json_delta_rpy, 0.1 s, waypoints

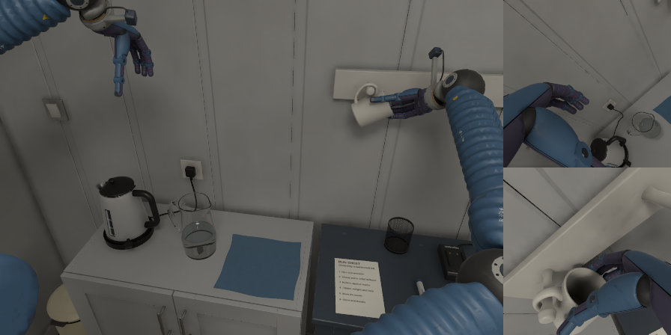R 917 -531 521, 26 92 -30, 76 -39 -52, 87, tips 16 -3 142, 23 97 143, 6 99 143, -10 94 137. L 632 45 663, 0 0 -100, -100 0 0, 116, tips 15 27 139, 23 -111 142, 6 -111 142, -10 -112 137. Camera -113 -409 949, 82 20 -54, 22 -98 -3

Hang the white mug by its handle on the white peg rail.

{"right": {"position": {"x": 0.1, "y": -0.2, "z": -0.3}, "grip": 0.62, "thumb": {"thumb_x": 0.0, "thumb_y": 3.0, "thumb_z": 2.0}, "index": {"index_x": -1.0, "index_y": 0.0, "index_z": 0.0}, "middle": {"middle_x": 0.0, "middle_y": 0.0, "middle_z": 1.0}, "ring": {"ring_x": 0.0, "ring_y": 1.0, "ring_z": 0.0}}, "left": {"position": {"x": 0.1, "y": 0.0, "z": 0.2}, "rotation": {"roll": -0.1, "pitch": -0.1, "yaw": 0.0}}}
